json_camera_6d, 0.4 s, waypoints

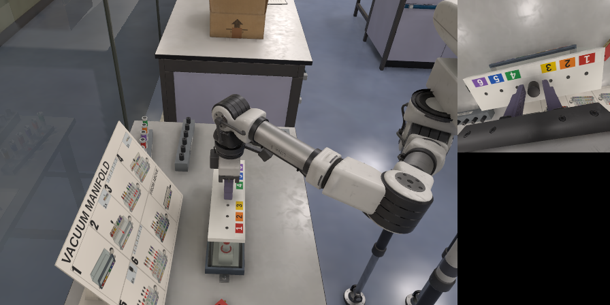R -1 89 946, -3 77 64, -2 64 -77, 34. Base. Camera 827, 3 -77 -64
{"arm": {"position": [-0.001, 0.089, 0.946], "rotation": [0.999, 0.035, 0.001, -0.021, 0.637, -0.771], "gripper": 0.034}, "base": [0.000, 0.000, 0.000]}

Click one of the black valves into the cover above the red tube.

{"arm": {"position": [0.001, 0.055, 0.917], "rotation": [0.999, 0.035, 0.001, -0.021, 0.637, -0.771], "gripper": 0.034}, "base": [0.000, 0.000, 0.000]}
